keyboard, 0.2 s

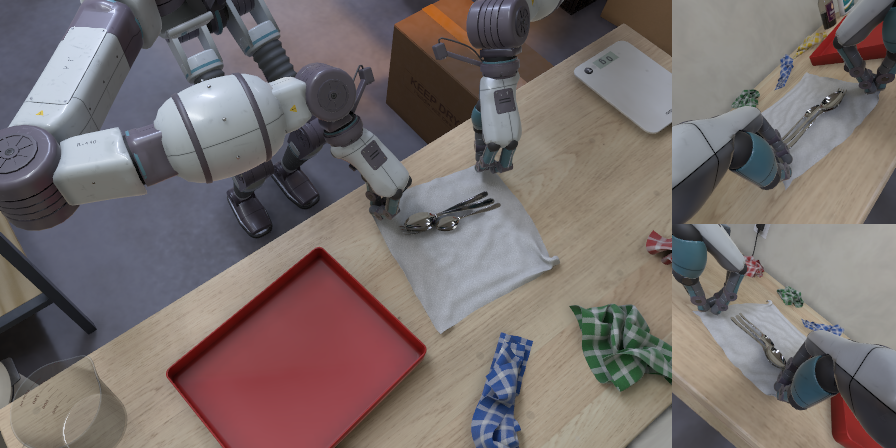R 78 899 564, 0 100 0, 72 0 -70, 0, tips 20 52 153, 31 61 154, 7 58 153. L 279 899 662, 0 100 0, -24 0 97, 0, tips 21 -49 153, 30 -68 155, 5 -67 155. Base. Camera 1790, 0 87 50, 100 0 0

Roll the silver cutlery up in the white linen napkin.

L> f1 s1 z36 thumb -1 14 -1 index 0 -12 -1 middle 1 -10 -2
